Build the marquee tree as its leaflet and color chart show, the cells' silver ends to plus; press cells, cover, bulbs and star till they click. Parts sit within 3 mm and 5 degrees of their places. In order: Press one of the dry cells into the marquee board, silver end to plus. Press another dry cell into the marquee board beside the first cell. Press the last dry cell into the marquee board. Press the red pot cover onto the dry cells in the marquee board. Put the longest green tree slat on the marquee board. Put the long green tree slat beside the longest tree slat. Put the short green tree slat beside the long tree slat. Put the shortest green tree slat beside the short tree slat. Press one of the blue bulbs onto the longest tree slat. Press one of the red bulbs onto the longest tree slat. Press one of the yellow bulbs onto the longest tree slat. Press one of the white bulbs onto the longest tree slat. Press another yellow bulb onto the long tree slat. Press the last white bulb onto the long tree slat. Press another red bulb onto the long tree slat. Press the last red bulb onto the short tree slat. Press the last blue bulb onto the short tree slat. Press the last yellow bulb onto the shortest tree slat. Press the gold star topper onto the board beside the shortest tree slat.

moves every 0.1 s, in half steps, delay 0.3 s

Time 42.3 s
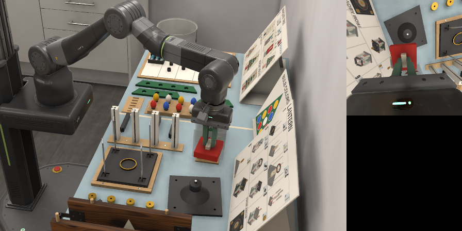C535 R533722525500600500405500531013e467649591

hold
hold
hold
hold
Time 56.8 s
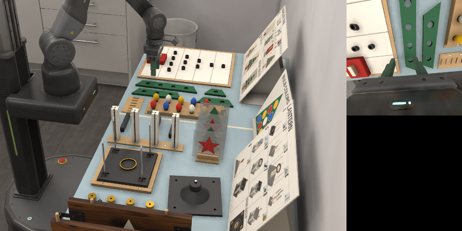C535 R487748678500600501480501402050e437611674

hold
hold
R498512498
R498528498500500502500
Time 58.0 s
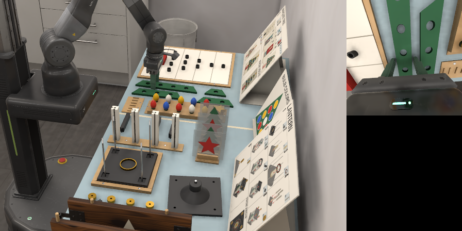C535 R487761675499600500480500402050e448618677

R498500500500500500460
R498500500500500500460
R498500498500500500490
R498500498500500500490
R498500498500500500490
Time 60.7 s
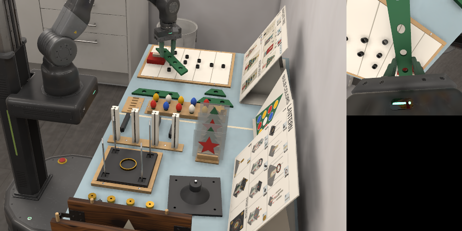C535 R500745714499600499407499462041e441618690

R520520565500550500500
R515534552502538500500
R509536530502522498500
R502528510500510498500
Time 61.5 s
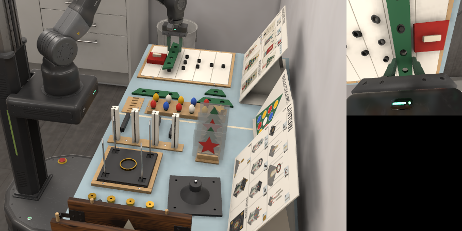C535 R507752737500600500402500518041e448629705

R498506500502498500500
R498514500
R498518498502498500500
R498516498
R498516498
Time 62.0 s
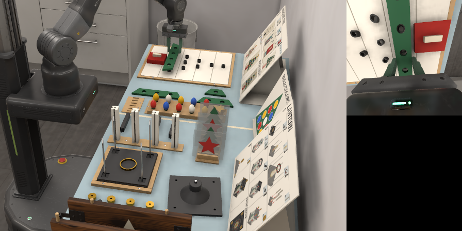C535 R507754737500600500401500517041e449630705

R498514500
R498512500
R498508498
hold
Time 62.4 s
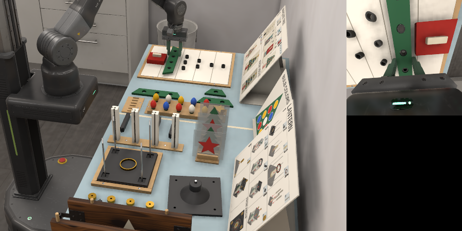C535 R507757737500600501401499517041e450632706

hold
R498504498500500500510
R498504498500500500507
hold
hold
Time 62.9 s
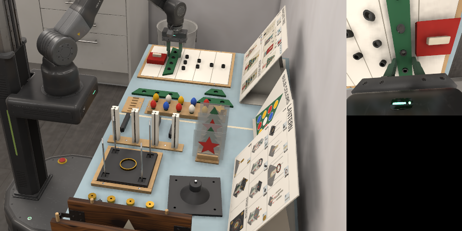C535 R507759737500600501401500517041e451633707

R498490498
R498474498
R496456486500492500500
R491444464500480500500
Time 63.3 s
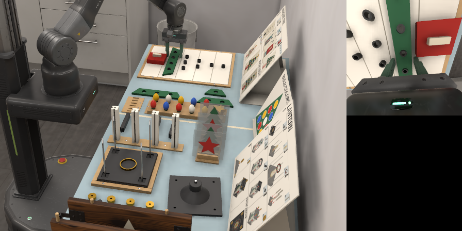C535 R507760737500600501401500517048e451633707

R484450434500464500500
R478468409500450500500
R477486395500442500510
R477496389500438500500
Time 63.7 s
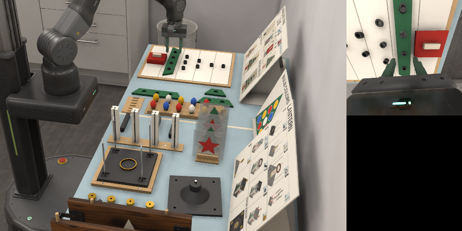C535 R506750732500600501400500506048e448628702

R475502389500438500500
R475502391498438500500
R475502391498438498500
R477502389500438498500
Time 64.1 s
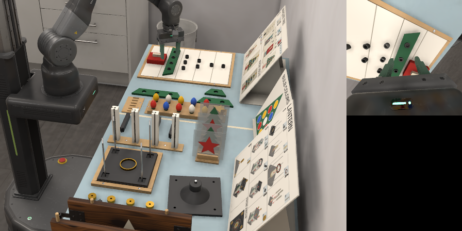C535 R501748709499600501407500463058e444620690

R475502389500438500500
R475502389498438500500
R477502393498438500500
R477502397498442500500
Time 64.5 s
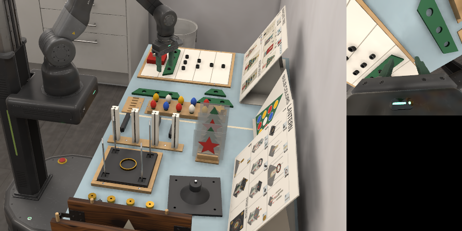C535 R496749686500600501433501426058e443615679

R480502415498452500500
R486500442498466500500
R493500468498480500500
hold
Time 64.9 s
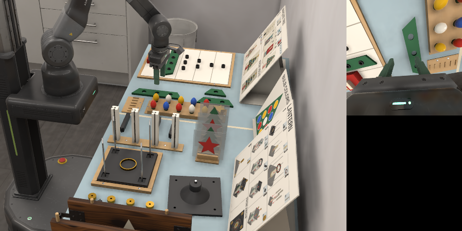C535 R491749663500600501471501404058e442613668

R498500498
hold
hold
R498512500
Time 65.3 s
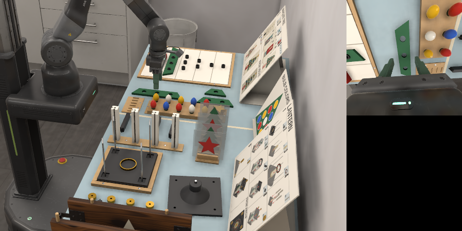C535 R490749657500600500484500401058e442612664

R496528500500502498500
R496542500
R496548500
R498540500
R498526500
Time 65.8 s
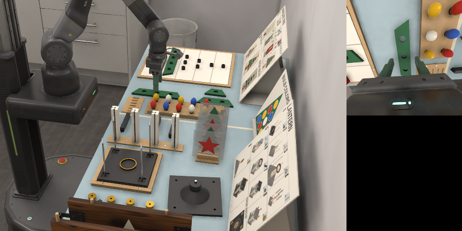C535 R490752657500600500483500401058e444613665

R498510500
R498502500
hold
R498500500500500500460
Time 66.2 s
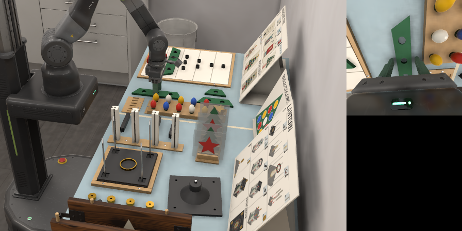C535 R490761657500600500483500402058e452618666

R498500500500500500460
R500498500500500500460
R500498500
R498498500500500500460
R498500500500500500490
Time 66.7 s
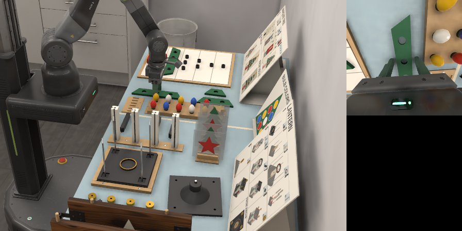C535 R490762658500600500483500402058e452618667

R498500500500500500490
R498498498500500500490
hold
hold
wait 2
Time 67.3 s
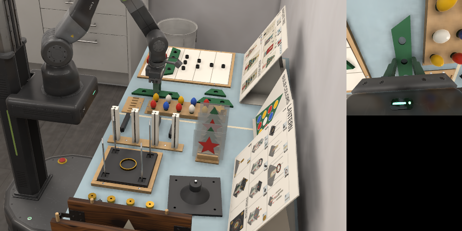C535 R490761657500600500483500402041e452618667

hold
R498484500
R500468504500502500500
R507452520500514500500
R517444538500528500500
R526452559500542500500
R534468573502550500500
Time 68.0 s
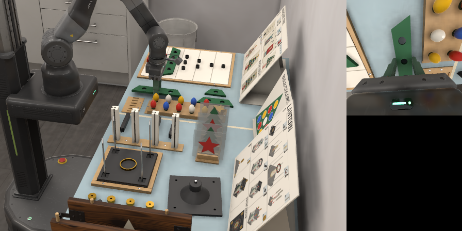C535 R490757658500600500481500402041e449617666

R538480579502556500500
R538486579502558500500
R536490581500558498500
R536490581500556498500
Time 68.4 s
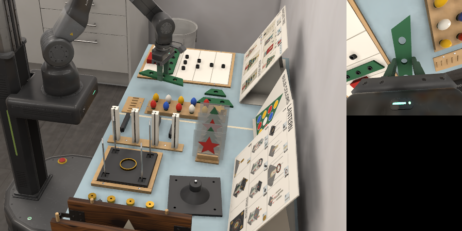C535 R496748672500600500450500413041e443614670

R536490579502556500500
R538490579502558500500
R536490579502558500500
R536490579502558498500
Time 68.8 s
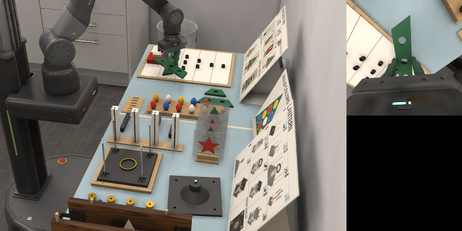C535 R505746689500600499419500442041e445616678

R536492579500556498500
R536500577500556500500
R532518567502550500500
R527534553502540500500
